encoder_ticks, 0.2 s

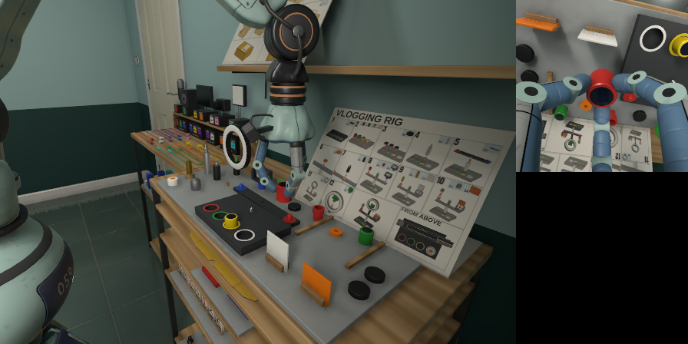R joints 10 22 100 1 50 -100, 476 -84 991, 1 -1 -100, 1 100 -1, 24, tips 0 -20 146, 17 10 146, -17 10 146. Torso joints 279. Base. Camera 281 -512 1195, 30 89 -35, 95 -32 1
2160,2295,3189,2064,2619,909,24,0,-20,146,17,10,146,-17,10,146,279,0,0,2048

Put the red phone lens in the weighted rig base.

2104,2267,3262,2058,2575,967,9,0,-1,136,-8,-5,129,7,-4,130,279,0,0,2048
